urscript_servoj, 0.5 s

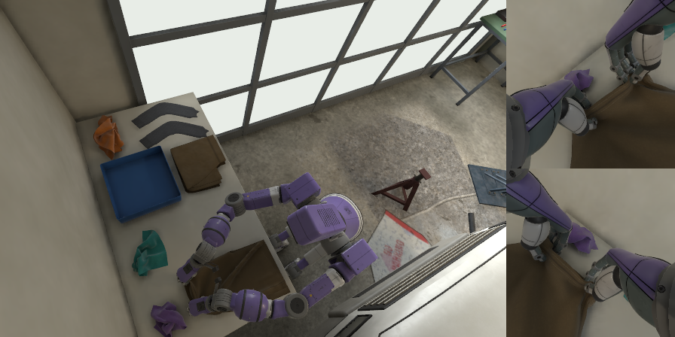R joints 103 28 -52 75 45 -73 32, 716 -149 28, 4 7 -100, 100 7 4, 0, tips 18 46 121, 25 57 125, 3 54 123, -13 52 122. L joints 124 6 -91 49 73 -54 33, 728 -33 15, -2 -5 -100, -96 28 1, 6, tips 16 -41 121, 21 -61 124, 4 -63 124, -12 -62 122. Torso joints 268. Base. Camera 729 39 1469, -36 -32 -87, -83 54 15
servoj([1.7953, 0.4940, -0.9041, 1.3009, 0.7810, -1.2661, 0.5579]) # right
rq_move(255) # right
set_thumb([0.018, 0.046, 0.121]) # right
set_index([0.025, 0.057, 0.125]) # right
set_middle([0.003, 0.054, 0.123]) # right
set_ring([-0.013, 0.052, 0.122]) # right
servoj([2.1606, 0.1018, -1.5911, 0.8478, 1.2774, -0.9415, 0.5783]) # left
rq_move(239) # left
set_thumb([0.016, -0.041, 0.121]) # left
set_index([0.021, -0.061, 0.124]) # left
set_middle([0.004, -0.063, 0.124]) # left
set_ring([-0.012, -0.062, 0.122]) # left
set_torso([0.268])
set_base([0.000, 0.000, 0.0000])

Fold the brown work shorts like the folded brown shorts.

servoj([1.7964, 0.4924, -0.9044, 1.2972, 0.7811, -1.2655, 0.5566]) # right
set_thumb([0.020, 0.071, 0.107]) # right
set_index([0.020, 0.037, 0.116]) # right
set_middle([0.005, 0.047, 0.120]) # right
servoj([2.1546, 0.1220, -1.5974, 0.8880, 1.2664, -0.9470, 0.6026]) # left
rq_move(255) # left
set_thumb([0.019, -0.066, 0.109]) # left
set_index([0.020, -0.042, 0.118]) # left
set_middle([0.005, -0.055, 0.121]) # left
set_ring([-0.012, -0.058, 0.121]) # left
set_base([0.000, 0.000, -0.0001])
